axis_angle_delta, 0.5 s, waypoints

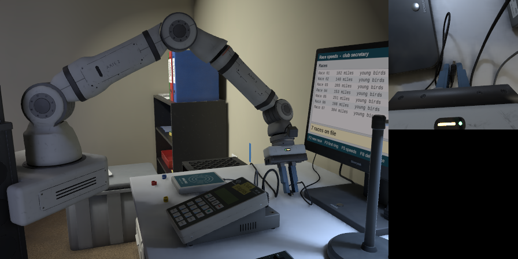R 376 -580 19, -33 -27 -90, -64 77 0, 14. Camera -504 -784 351, 85 50 -18, 50 -87 -2

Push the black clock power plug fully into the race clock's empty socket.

position: 0.4 0.4 -0.1; rotation: -0.63 0.63 0.46 20.9; gripper: 1.4
